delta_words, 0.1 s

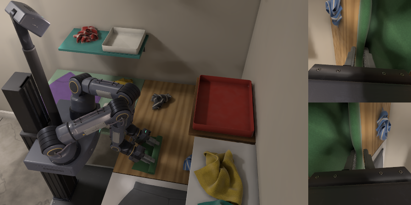R -43 1380 931, 83 53 -19, 51 -85 -11, 19. L -15 1380 1053, 83 53 -19, -51 85 12, 19. Base. Camera 2154, -1 70 72, 100 2 0

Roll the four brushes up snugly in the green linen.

R right 2 up 3 tipaway 0 open 7 L right 2 up 3 tipaway 0 open 7 B500500500
